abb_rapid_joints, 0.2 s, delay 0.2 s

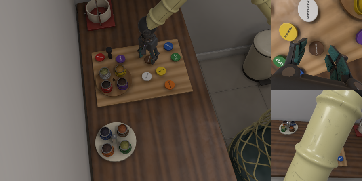R joints 150 29 -29 105 -13 -36 -59, 587 -642 55, 0 1 -100, 51 -86 -1, 64. Torso joints 598. Base. Camera 974 215 1341, -16 -47 -87, -91 41 -5
MoveAbsJ [150.1,28.9,-28.5,105.1,-12.6,-35.8,-59.4], vmax, fine, tool0;
g_MoveTo 63.7;
Set_torso [598.1];
Set_base [0.0,0.0,0.0];

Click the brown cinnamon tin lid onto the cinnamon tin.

MoveAbsJ [149.9,28.9,-28.7,105.2,-12.7,-35.5,-59.4], vmax, fine, tool0;
Set_base [0.2,0.0,0.0];
